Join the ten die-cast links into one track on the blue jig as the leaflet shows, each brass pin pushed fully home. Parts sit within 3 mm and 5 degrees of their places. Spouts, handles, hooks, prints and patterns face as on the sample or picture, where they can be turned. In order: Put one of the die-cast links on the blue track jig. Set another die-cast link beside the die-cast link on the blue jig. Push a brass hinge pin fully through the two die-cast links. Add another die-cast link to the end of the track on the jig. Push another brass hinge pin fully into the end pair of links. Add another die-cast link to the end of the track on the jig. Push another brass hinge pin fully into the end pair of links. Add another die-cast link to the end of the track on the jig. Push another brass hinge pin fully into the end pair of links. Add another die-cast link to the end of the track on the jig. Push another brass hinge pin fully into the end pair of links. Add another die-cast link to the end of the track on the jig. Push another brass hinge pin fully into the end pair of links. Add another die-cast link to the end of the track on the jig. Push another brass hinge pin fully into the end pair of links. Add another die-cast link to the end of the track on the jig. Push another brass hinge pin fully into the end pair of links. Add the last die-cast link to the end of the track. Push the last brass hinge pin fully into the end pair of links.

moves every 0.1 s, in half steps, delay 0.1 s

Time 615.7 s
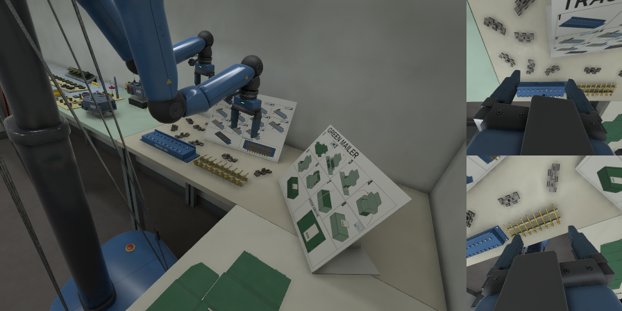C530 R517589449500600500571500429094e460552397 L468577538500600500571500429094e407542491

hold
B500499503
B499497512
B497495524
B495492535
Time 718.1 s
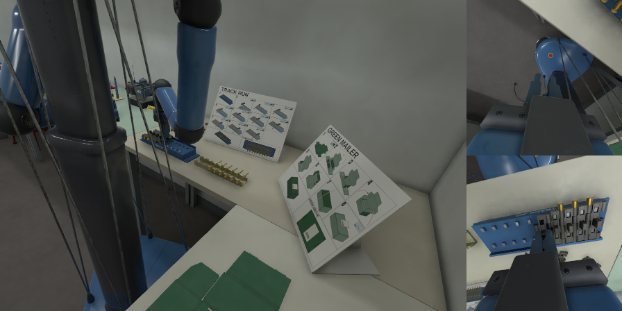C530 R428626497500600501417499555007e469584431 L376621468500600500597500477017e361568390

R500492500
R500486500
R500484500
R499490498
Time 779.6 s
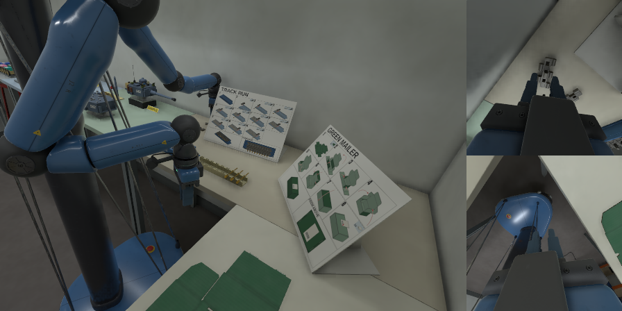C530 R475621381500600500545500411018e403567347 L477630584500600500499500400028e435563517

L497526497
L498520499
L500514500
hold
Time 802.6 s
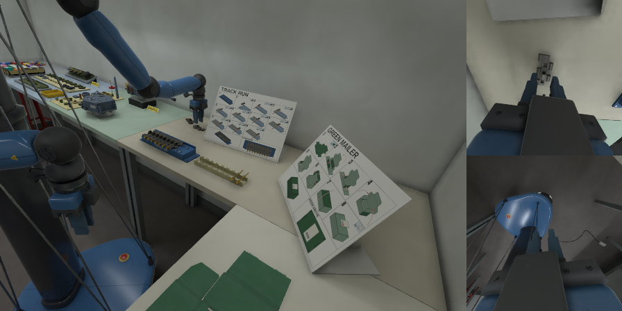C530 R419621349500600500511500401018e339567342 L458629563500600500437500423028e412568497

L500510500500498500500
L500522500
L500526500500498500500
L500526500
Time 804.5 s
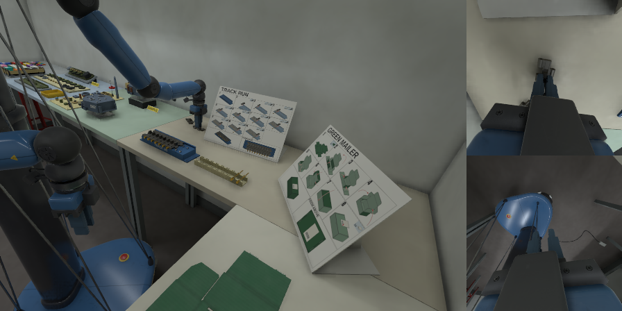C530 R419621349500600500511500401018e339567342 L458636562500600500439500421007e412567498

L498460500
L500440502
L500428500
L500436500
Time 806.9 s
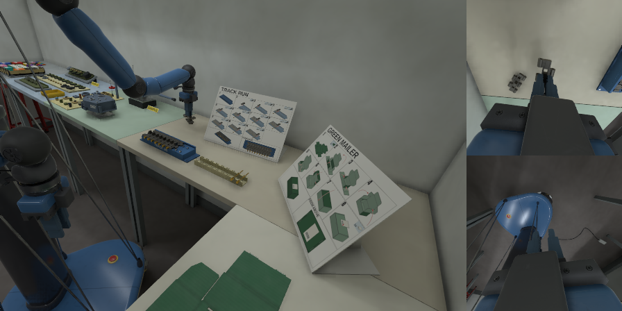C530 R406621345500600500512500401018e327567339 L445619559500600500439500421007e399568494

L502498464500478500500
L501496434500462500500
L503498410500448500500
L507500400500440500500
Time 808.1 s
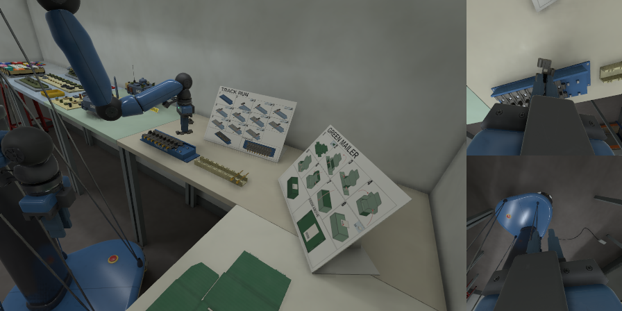C530 R407621345500600500512500401018e327567339 L449619503500600501553501415007e386583462

L507500404498440500500
L505500426498452500500
L504502452498470500500
L504508476498486500500
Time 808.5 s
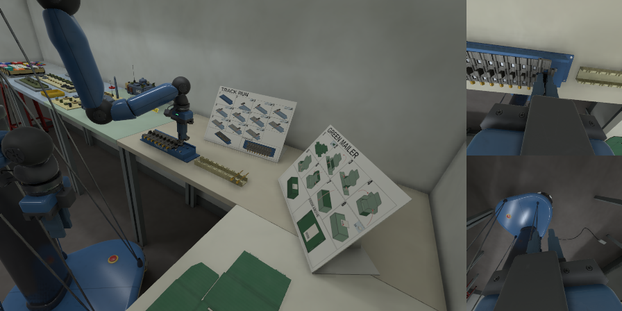C530 R407621345500600500512500401018e327567339 L451619484500600500581500442007e380584455

L502514492
L500518500
L500518500500500500500
L500512500
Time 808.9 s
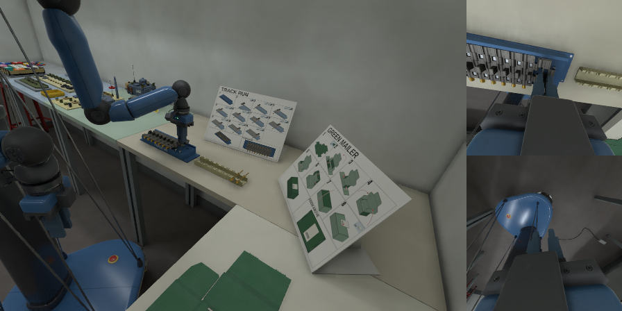C530 R407621345500600500512500401018e327567339 L451623483500600499583500445007e379584455

hold
hold
hold
L492500502
L486502502500500498500
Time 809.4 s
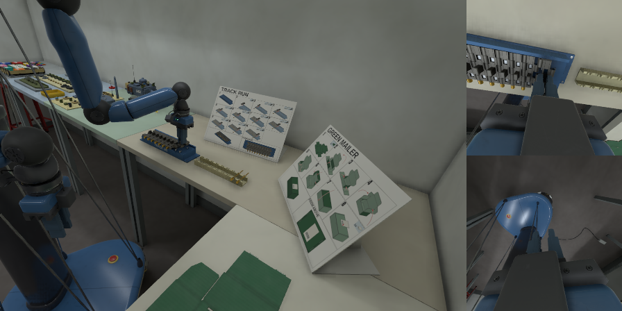C530 R407621345500600500512500401018e327567339 L451624482500600500583500445007e379584454

L490506502
L496508500
L500510500
L502512500
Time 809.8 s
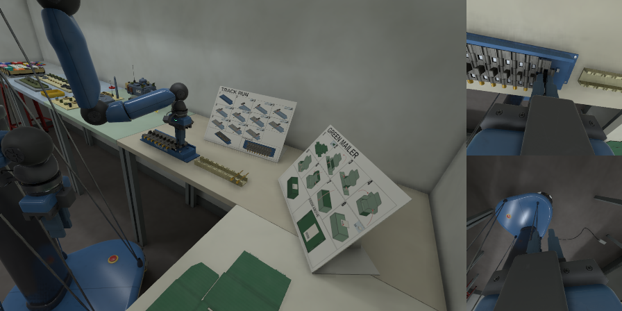C530 R407621345500600500512500401018e327567339 L449625483501600500583499445007e377585454

L500512500
L500510500
hold
L500500500
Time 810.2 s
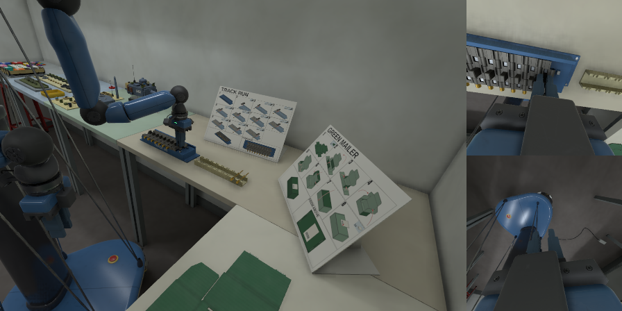C530 R407621345500600500512500401018e327567339 L449628483500600500583499445007e376585453

hold
hold
L500500500502500500511
hold
hold
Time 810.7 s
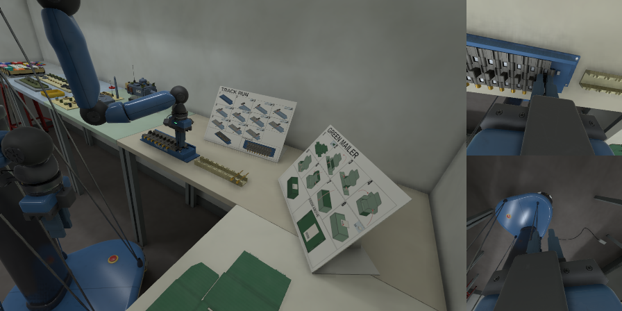C530 R407621345500600500512500401018e327567339 L449628483500600500583500445007e376585453

hold
hold
L500500500
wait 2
L500484500
L500466500
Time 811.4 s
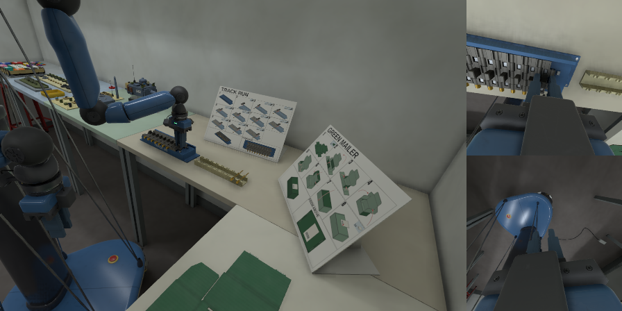C530 R407621345500600500512500401018e327567339 L449628483500600500583500445018e376585453

L504458496500506500500
L510460490502516498500
L526476478506540498500
L542492464510564496500
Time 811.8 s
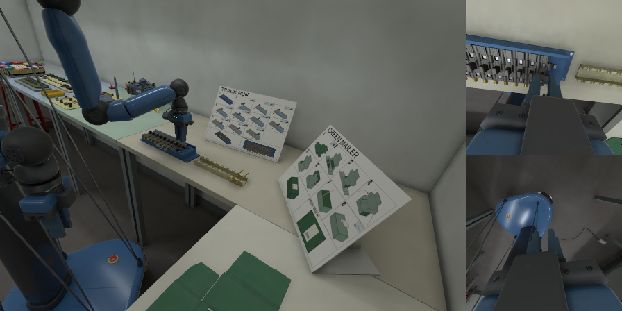C530 R407621345500600500512500401018e327567339 L450620482501600501580499440018e378585454

L554498454514580496500
L558500451518588498500
L560500449520590500500
L560498449520590502500
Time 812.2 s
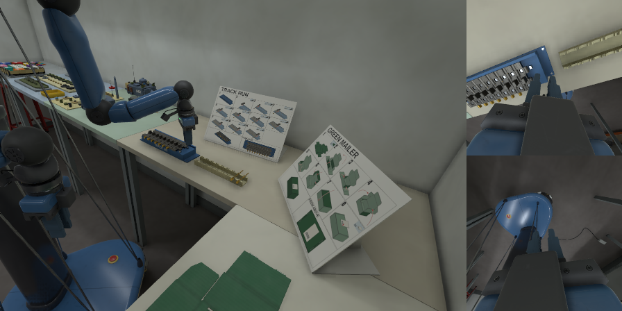C530 R407621345500600500512500401018e327567339 L461619473506599510534507406018e382584453

L560498449522590504500
L560498449524590506500
L560498449526590510500
L560498447528588512500
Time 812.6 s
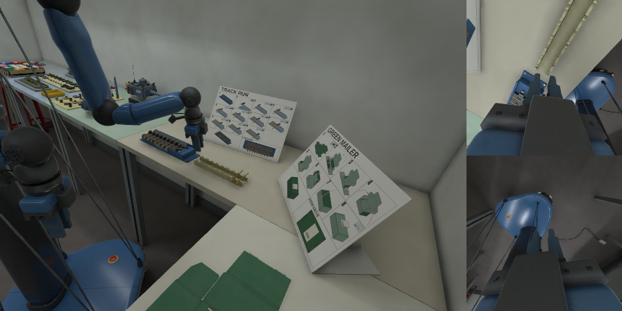C530 R407621345500600500512500401018e327567339 L475619461513597520466523409018e390583450

L560498447528588514500
L560498449530588516500
L560498449530586518500
L558498449532584520500
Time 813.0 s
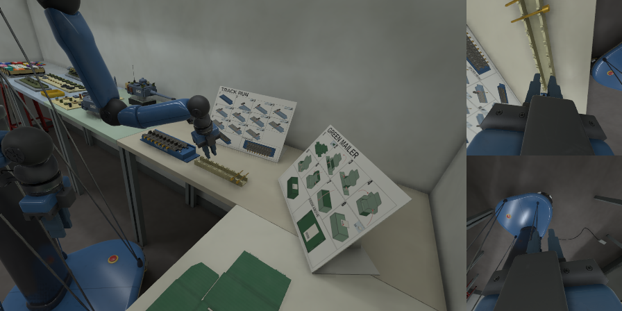C530 R407621345500600500512500401018e327567339 L488619449520593530415532457018e400579445

L558504449534584524500
L558514449536582526500
L554530452534572524500
L544544460528560520500
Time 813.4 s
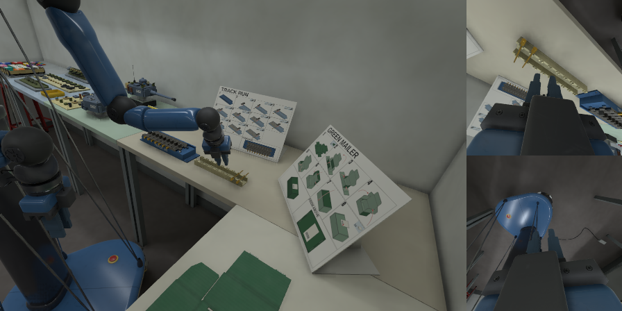C530 R407621345500600500512500401018e327567339 L502620438525588540404516524018e411574438

L528540474516540512500
L512528490508520506500
L502512498
L500502500
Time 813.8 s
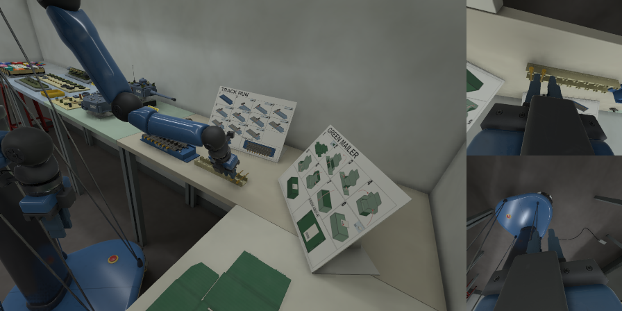C530 R407621345500600500512500401018e327567339 L509628432529585544416500555018e417569433

hold
hold
L500510498
L498518496
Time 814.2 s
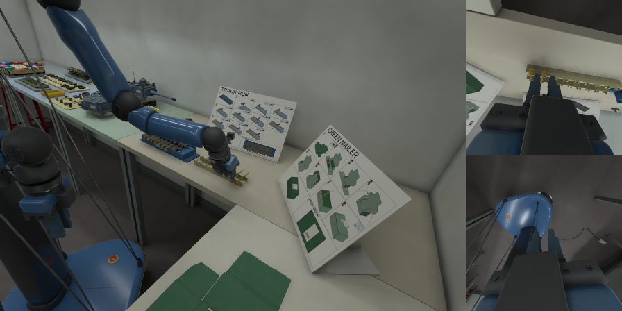C530 R407621345500600500512500401018e327567339 L509628432529585544417500555018e417569433

L498522498
L498524498
L500522500
L500518500
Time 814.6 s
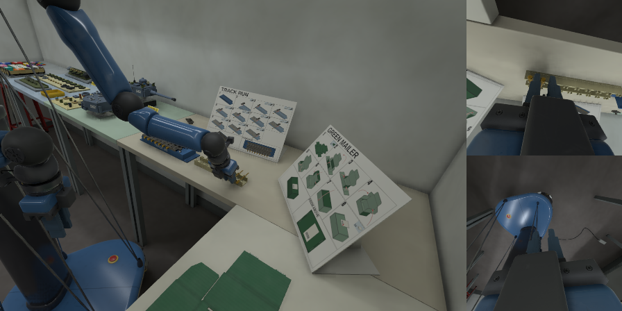C530 R407621345500600500512500401018e327567339 L508633431529585544416500555018e418569432

L500510500
L500506500
hold
hold
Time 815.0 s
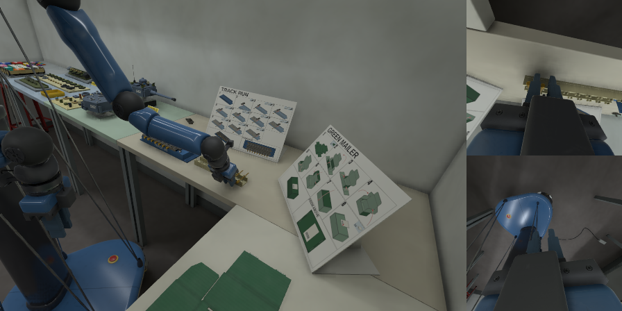C530 R407621345500600500512500401018e327567339 L509636431529585544416500555018e418568432

L500498500500500500482
hold
hold
hold
hold
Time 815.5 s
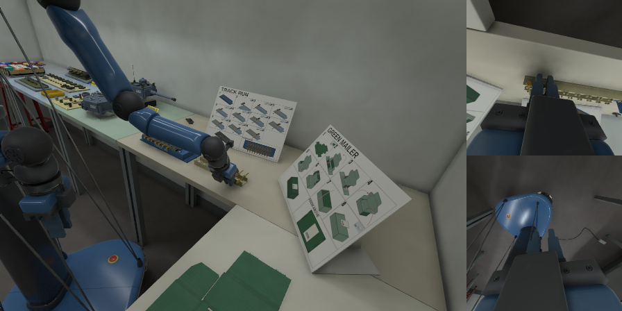C530 R407621345500600500512500401018e327567339 L509636431529585544416500555008e418568432

hold
L500482500
L498464500
L490452502
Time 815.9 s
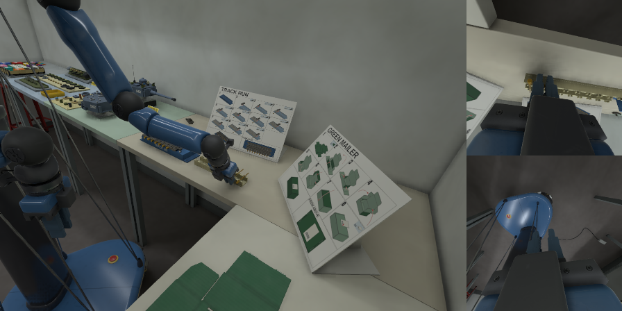C530 R407621345500600500512500401018e327567339 L509633431529585544416500555008e418568432

L478448506
L450464514
L422488521
L402500527
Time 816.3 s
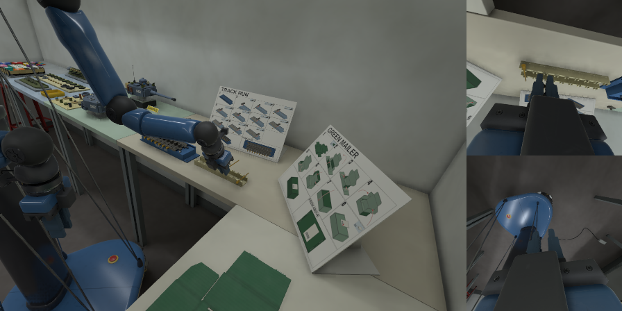C530 R407621345500600500512500401018e327567339 L501625433529585544417500555008e411573435

L394500529
L392500529
L392502527
L394502527
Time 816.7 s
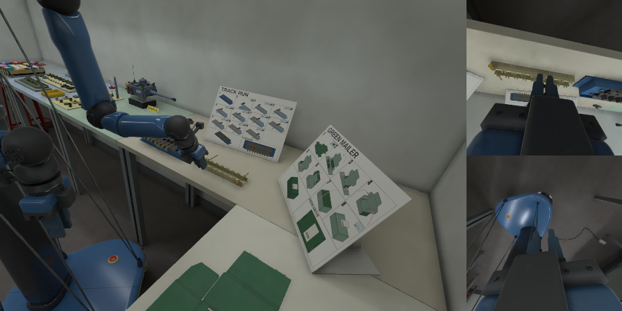C530 R407621345500600500512500401018e327567339 L477624439530585544417501555008e389582442

L394502529
L392502529
L392502527
L394502527
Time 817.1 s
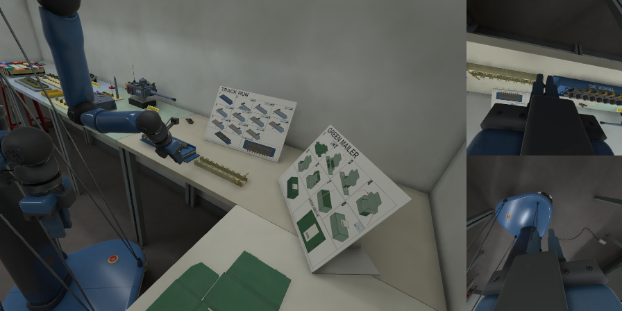C530 R407621345500600500512500401018e327567339 L454625445530585544417500555008e367585451

L396504529
L406512533
L424522535
L452526530
